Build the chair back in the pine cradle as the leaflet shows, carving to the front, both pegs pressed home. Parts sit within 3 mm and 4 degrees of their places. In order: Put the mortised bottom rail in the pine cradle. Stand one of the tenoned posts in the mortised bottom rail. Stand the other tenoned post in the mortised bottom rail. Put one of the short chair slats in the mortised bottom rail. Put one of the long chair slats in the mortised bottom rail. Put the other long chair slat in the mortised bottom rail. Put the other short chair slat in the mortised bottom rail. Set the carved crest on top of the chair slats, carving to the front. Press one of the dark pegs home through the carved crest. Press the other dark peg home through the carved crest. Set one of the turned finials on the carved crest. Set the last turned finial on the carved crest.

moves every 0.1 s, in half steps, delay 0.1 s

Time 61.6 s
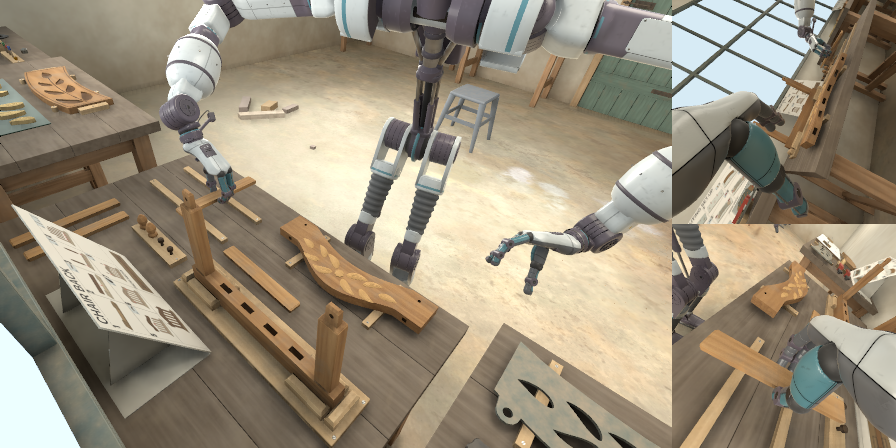C540 R421669476493600498578504437030t521531653i533582654m508582654e412560589 L622667408442564450579559484119t521514652i533371654m509370654e716541429

R532470447483494535500
R533464449482496536500
R532462451479496535500
R532460451475496532500
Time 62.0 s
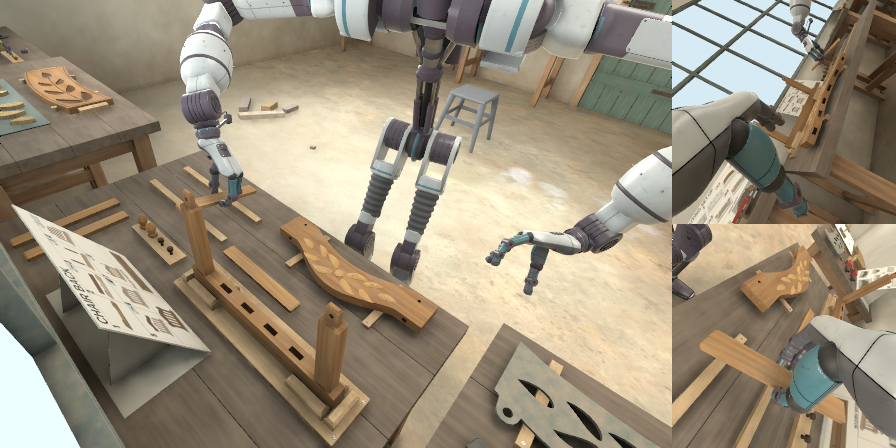C540 R426663465469594486577516438030t521531653i533582654m508582654e412560589 L622667408442564450579559484119t521514652i533371654m509370654e716541429

R532458451474496528500
R534458450471496527500
R535460452471496527500
R536460451468496526500
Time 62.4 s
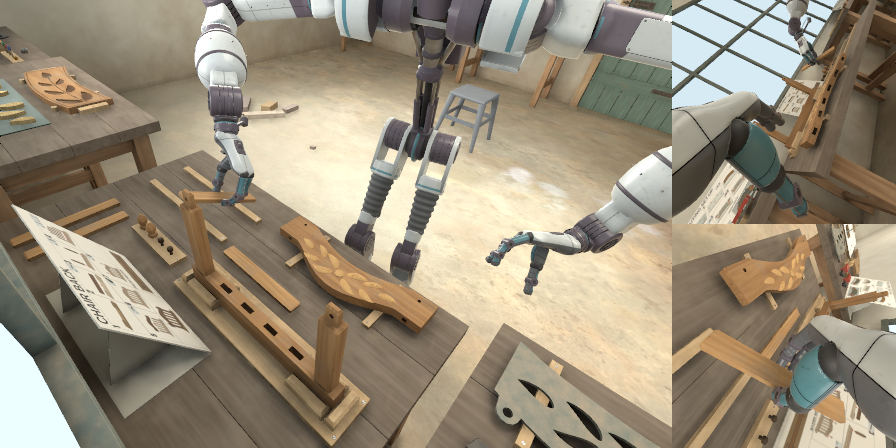C540 R431654455452582469575520437030t521531653i533582654m508582654e412562589 L622667408442564450579559484119t521514652i533371654m509370654e716541429

R538462450467496525500
R536464447467496523500
R534466441467498523500
R528470433466498521500
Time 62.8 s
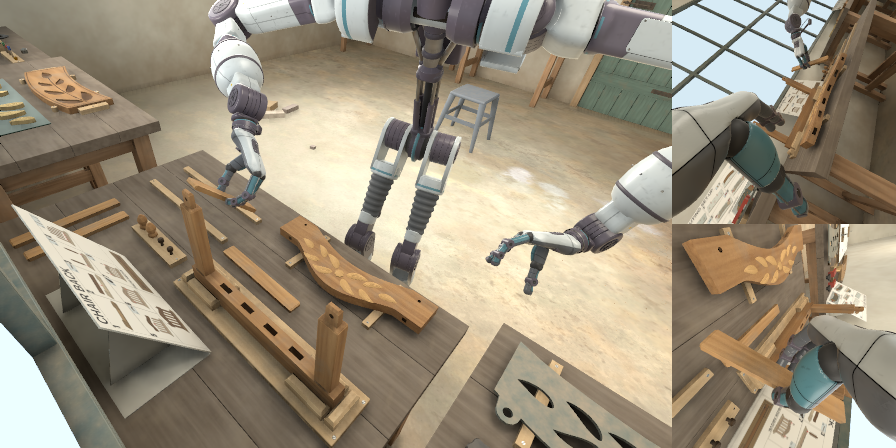C540 R438645444441564452573518434030t521531653i533582654m508582654e416573590 L622667408442564450579559484119t521514652i533371654m509370654e716541429

R526474425464496522500
R522482416463496520500
R521486410463496520500
R523490405465496519500
